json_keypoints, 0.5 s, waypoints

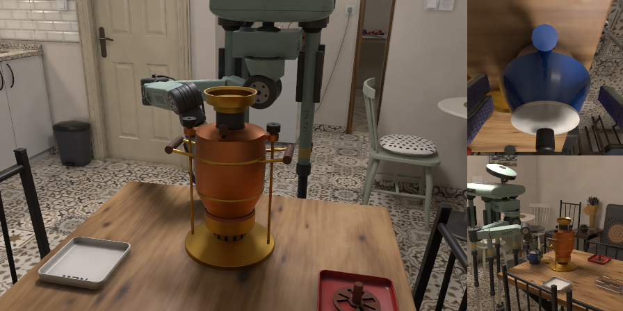R 531 -64 52, -1 35 -94, -100 -2 0, 120. Base. Camera 1523 215 522, -91 -22 -35, -23 97 1
{"arm": {"points": [532.0, -106.5, 164.1, 601.0, -63.3, 51.5, 461.0, -65.6, 51.9]}, "base": [0.0, 0.0, 0.000]}

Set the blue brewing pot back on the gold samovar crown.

{"arm": {"points": [532.0, -97.7, 150.5, 601.0, -54.8, 37.7, 461.0, -57.4, 38.1]}, "base": [-0.1, -0.1, 0.000]}
